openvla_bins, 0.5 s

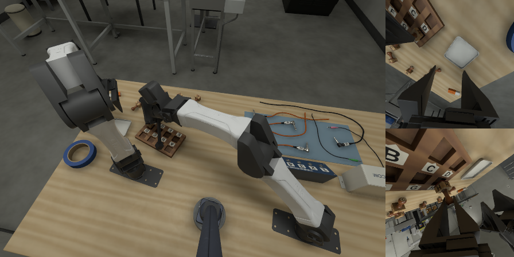R -184 -37 710, -57 -11 82, -81 26 -53, 16. L -312 -63 680, 20 40 89, -95 29 8, 60. Camera 1453, 0 -56 -83

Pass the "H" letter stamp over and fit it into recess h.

125 129 134 132 124 131 43 128 128 128 128 128 128 205
